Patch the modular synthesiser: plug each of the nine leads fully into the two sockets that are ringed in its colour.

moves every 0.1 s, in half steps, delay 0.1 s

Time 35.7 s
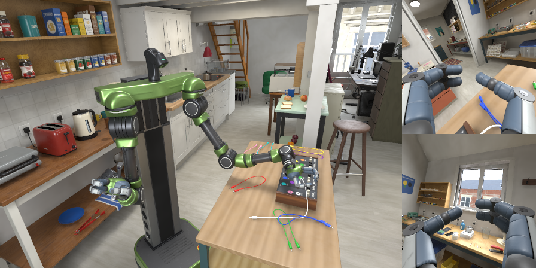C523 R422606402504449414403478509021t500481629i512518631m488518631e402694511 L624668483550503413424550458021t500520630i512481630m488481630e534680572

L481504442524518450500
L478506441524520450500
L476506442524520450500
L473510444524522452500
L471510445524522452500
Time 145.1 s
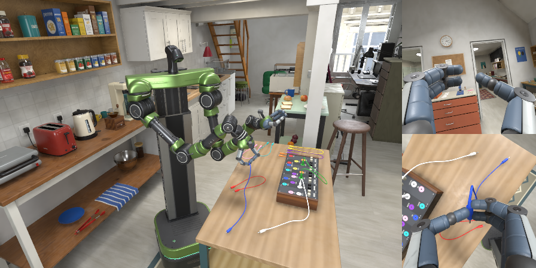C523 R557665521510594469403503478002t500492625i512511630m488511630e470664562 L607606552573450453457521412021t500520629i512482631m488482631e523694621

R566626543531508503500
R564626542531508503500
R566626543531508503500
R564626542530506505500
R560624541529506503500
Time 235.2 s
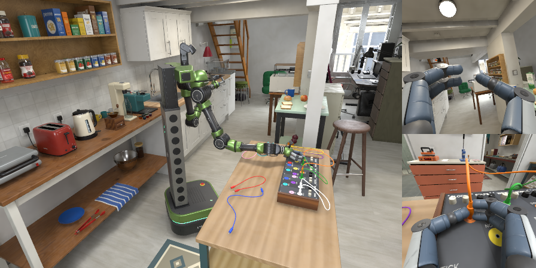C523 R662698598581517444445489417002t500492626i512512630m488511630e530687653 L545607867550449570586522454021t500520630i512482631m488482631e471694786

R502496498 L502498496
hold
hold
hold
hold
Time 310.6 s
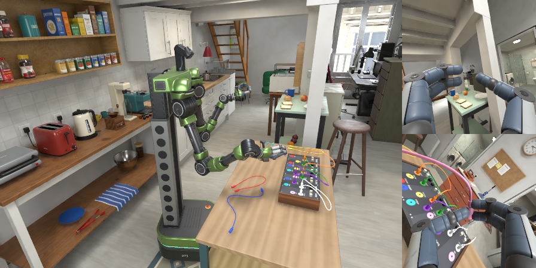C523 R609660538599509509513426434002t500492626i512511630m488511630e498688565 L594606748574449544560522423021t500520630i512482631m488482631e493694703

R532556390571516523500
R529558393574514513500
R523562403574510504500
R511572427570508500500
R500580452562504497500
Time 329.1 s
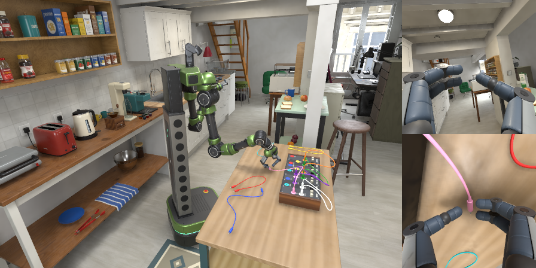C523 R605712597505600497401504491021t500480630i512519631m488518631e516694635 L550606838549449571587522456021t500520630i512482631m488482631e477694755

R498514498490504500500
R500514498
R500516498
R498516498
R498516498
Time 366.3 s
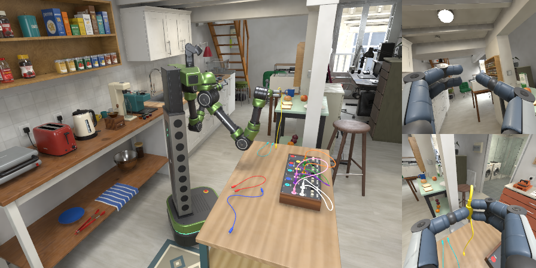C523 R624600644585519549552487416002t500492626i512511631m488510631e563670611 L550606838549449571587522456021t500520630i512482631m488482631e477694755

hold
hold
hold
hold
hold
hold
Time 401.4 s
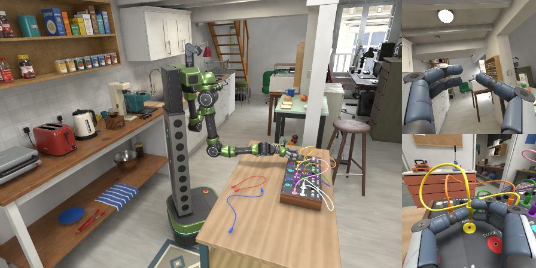C523 R652692593578507437438490422002t500492626i512511630m488511630e515695638 L550606838549449571587522456021t500520630i512482631m488482631e477694755

R494510504496498488500
R492512504494500486500
R494512500
R498512496
R502512492500500498500
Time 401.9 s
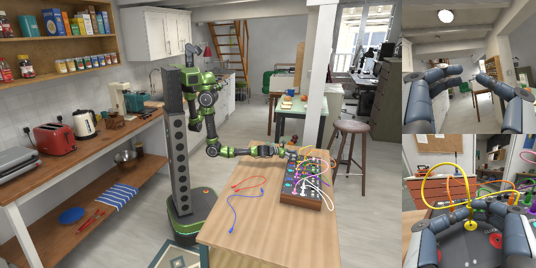C523 R651693594578500437437492422002t500492626i512511630m488511630e513695638 L550606838549449571587522456021t500520630i512482631m488482631e477694755

R504512492
R502512494
R500514496
hold
hold
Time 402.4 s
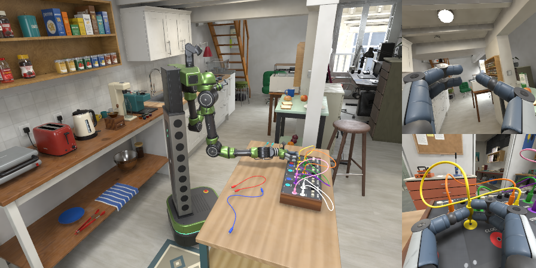C523 R652694593578499437437493422002t500492626i512511630m488511630e514695638 L550606838549449571587522456021t500520630i512482631m488482631e477694755

hold
R500504496500500500500
hold
hold
hold
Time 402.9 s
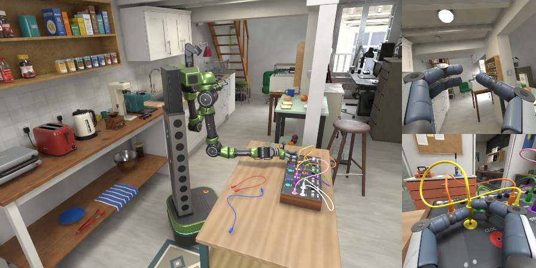C523 R652694593578499437437493422002t500492626i512511631m488511630e514695638 L550606838549449571587522456021t500520630i512482631m488482631e477694755

hold
hold
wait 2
R500508496
R500510496
R500514496
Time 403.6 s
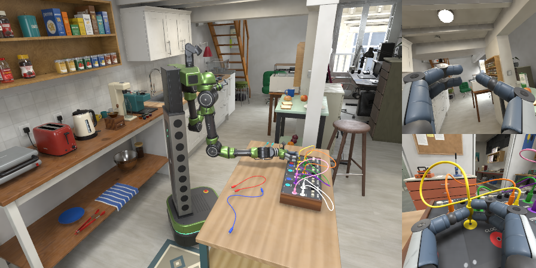C523 R652694593578499437437493422002t500492626i512511631m488511630e514695638 L550606838549449571587522456021t500520630i512482631m488482631e477694755

hold
R500516496502500502500
hold
hold
R500504496500500500500
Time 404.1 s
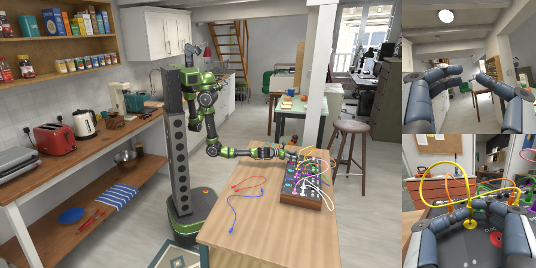C523 R651696593578500437437493422002t500492625i512511631m488511630e514695638 L550606838549449571587522456021t500520630i512482631m488482631e477694755

hold
hold
hold
hold
hold
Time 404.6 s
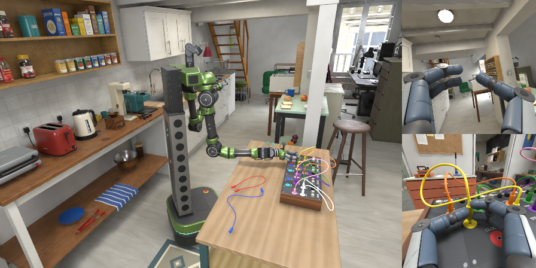C523 R652695593578499437437492422001t500492626i512510630m488511630e514695638 L550606838549449571587522456021t500520630i512482631m488482631e477694755

hold
hold
R498496498502500500500
R498488498
R498484498
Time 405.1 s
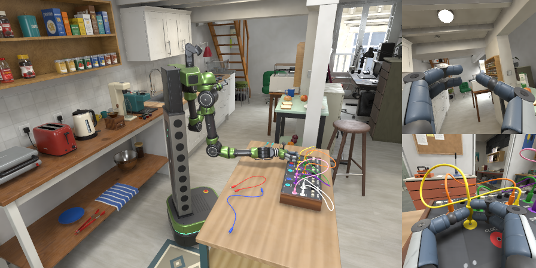C523 R652694593578499437437493422001t500492626i512510630m488511630e514695638 L550606838549449571587522456021t500520630i512482631m488482631e477694755

R498488498
R498492498
hold
hold
hold
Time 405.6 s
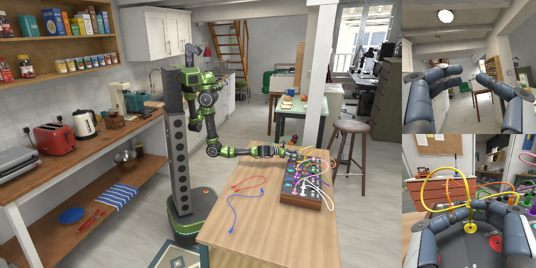C523 R652692593578500437437493422001t500492626i512510630m488511630e514695638 L550606838549449571587522456021t500520630i512482631m488482631e477694755

hold
hold
hold
hold
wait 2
R498506498502500500500
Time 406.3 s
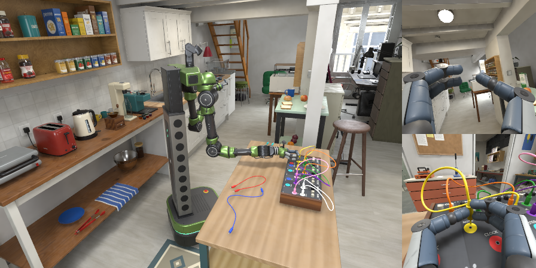C523 R652692593578500437437493422001t500492626i512510630m488511631e514695638 L550606838549449571587522456021t500520630i512482631m488482631e477694755

R496510500504498500500
R498514498
R500514496
R502512494
R504510494
R502512494
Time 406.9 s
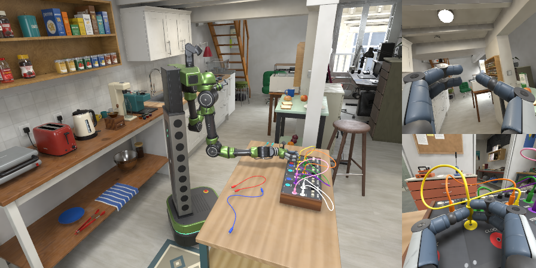C523 R652694593578501438438494422001t500492626i512510630m488511631e514695638 L550606838549449571587522456021t500520630i512482631m488482631e477694755

R500514496
R498514496
hold
hold
hold
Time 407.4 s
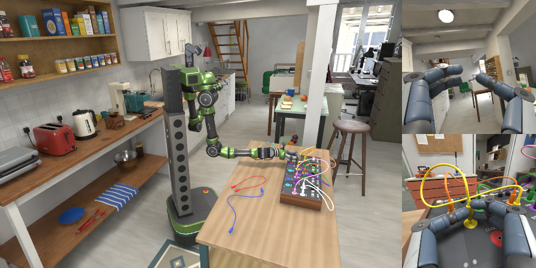C523 R652695593578500438438494422001t500492626i512510631m488511631e514695638 L550606838549449571587522456021t500520630i512482631m488482631e477694755

hold
R500508498
R500510496
R500512496
R500514496
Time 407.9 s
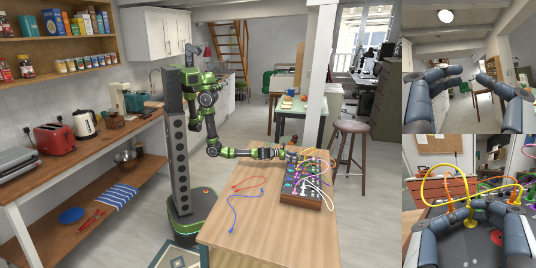C523 R652696593578501438438494422001t500492626i512510630m488511630e514695638 L550606838549449571587522456021t500520630i512482631m488482631e477694755

R500514496
hold
hold
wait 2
R500516498
R498522498
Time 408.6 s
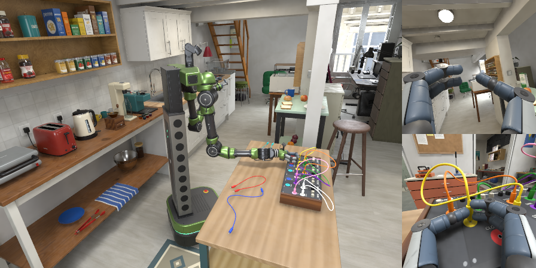C523 R652696593578500438438494422001t500492626i512510630m488511630e514695638 L550606838549449571587522456021t500520630i512482631m488482631e477694755

R498526498
R496530498
R496534500
R496538500
R498540500
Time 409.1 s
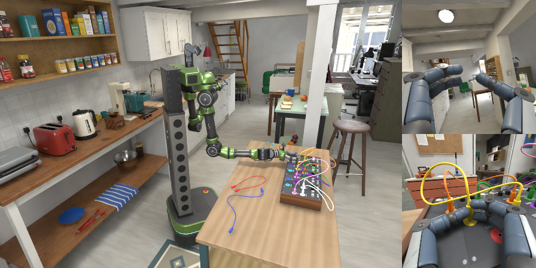C523 R651698593578500438438494422001t500492626i512510630m488511630e514695638 L549606839548449571587522456021t500520630i512482631m488482631e477694755

R498540498502500504500
R498544500
R498550500
R498554500
R502506496500500500500
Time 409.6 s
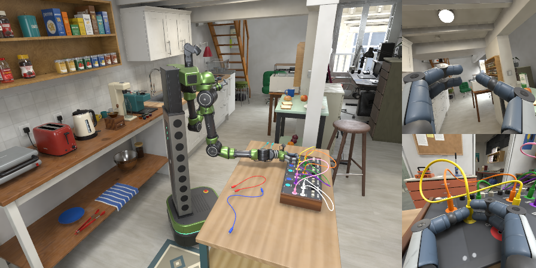C523 R652698593578498437437494422001t500492626i512510630m488511630e515694638 L549606839548449571587522456021t500520630i512482631m488482631e477694755

R502506496
hold
hold
hold
hold
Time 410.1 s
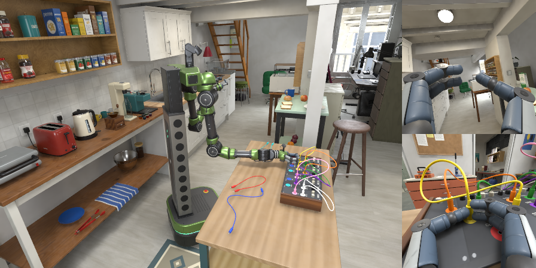C523 R652698592578498437437494422001t500492626i512510630m488511630e515695638 L550606838549449571587522456021t500520630i512482631m488482631e477694755

R498500498
hold
hold
hold
Rt500515489i500486491m500485491
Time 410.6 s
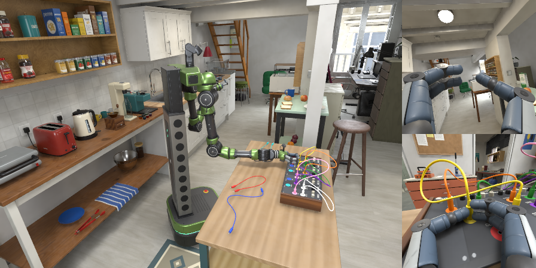C523 R652698592578498437437494422001t500492626i512510630m488511630e514695638 L550606838549449571587522456021t500520630i512482631m488482631e477694755

Rt500506496i500494497m500494497
Rt500499500i500501500m500501500
Rt500498500i500502500m500502500
Rt500497500i500503500m500503500
R500502496t500496500i500504500m500504500
Rt500492502i500507500m500506500
Rm500504500
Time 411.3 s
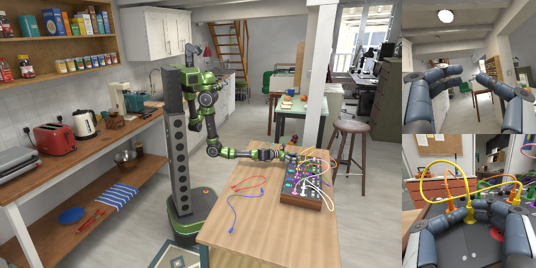C523 R652697592578498437437494422010t500488626i512514630m488515631e514695638 L550606838549449571587522456021t500520630i512482631m488482631e477694755

Rt500495502
Rt500497502
hold
hold
R476502515
R457498535
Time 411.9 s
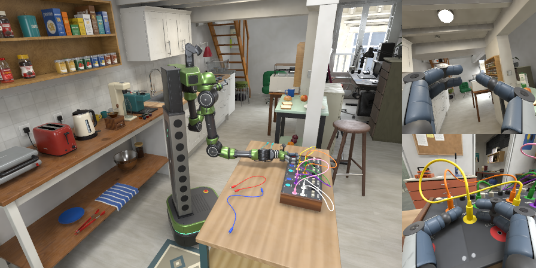C523 R652697593578498437437494422020t500481629i512519630m488518631e514695638 L550606838549449571587522456021t500520630i512482631m488482631e477694755

R449484553492496502500
R458466559482494504500
R480446566468488505500
R502436568456484507500
R518434574446480507500
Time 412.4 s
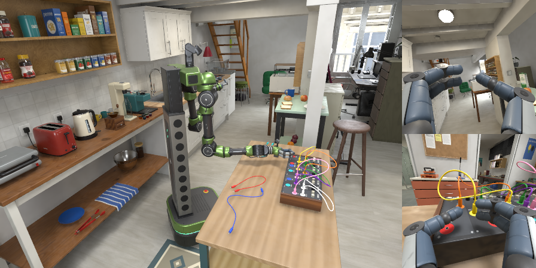C523 R645690606581492443442480421020t500481629i512519630m488518631e505695641 L550606838549449571587522456021t500520630i512482631m488482631e477694755

R526442579440478506500
R530452583436476506500
R530464587434474506500
R530474587434474506500
R528480589434474504500
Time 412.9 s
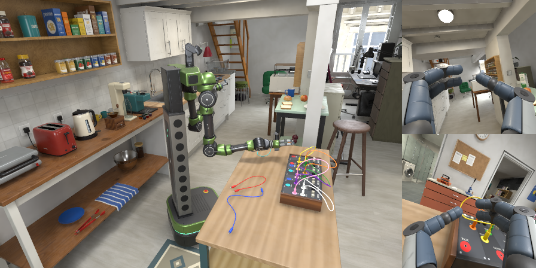C523 R651680623590475464456444430020t500481629i512519630m488518631e508695640 L550606838549449571587522456021t500520630i512482631m488482631e477694755

R526486591436472504500
R524488593436472502500
R520494593436472502500
R516496592436472502500
R514500594436472502500
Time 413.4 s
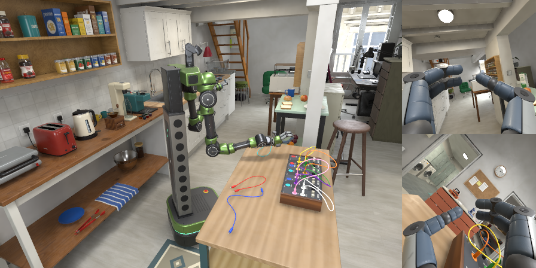C523 R656677643594467495469416455020t500481629i512519630m488518631e512695640 L550606838549449571587522456021t500520630i512482631m488482631e477694755

R510504592436470500500
R506508592436470500500
R504512590436470500500
R500516590436470500500
R498520586436468500500
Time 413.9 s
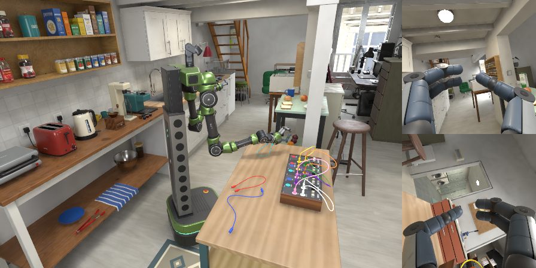C523 R658679663592473528475404491020t500481629i512519630m488518631e517694641 L550606838549449571587522456021t500520630i512482631m488482631e477694755

R494524584436468500500
R492526580438468498500
R488530578438468498500
R486532572438468500500
R482534568438466500500
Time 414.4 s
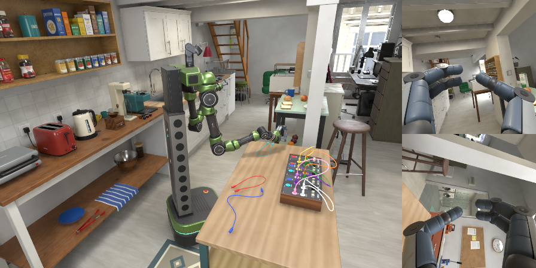C523 R656685681582492556472408528020t500481629i512519630m488518631e522694642 L550606838549449571587522456021t500520630i512482631m488482631e477694755

R480536564438466500500
R477536557438466500500
R477536553438466500500
R475538547438466502500
R473538543438466502500
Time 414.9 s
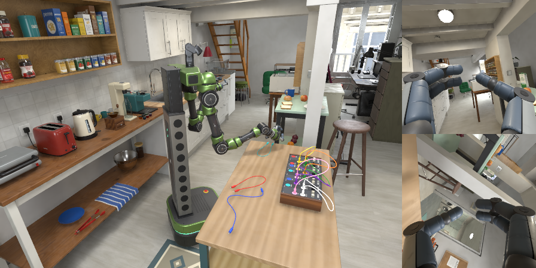C523 R652693694567521571462427557020t500481629i512519630m488518631e526693645 L550606838549449571587522456021t500520630i512482631m488482631e477694755

R471538535438466502500
R467536531440466502500
R467534525440466504500
R467532519440466504500
R466530513440464506500
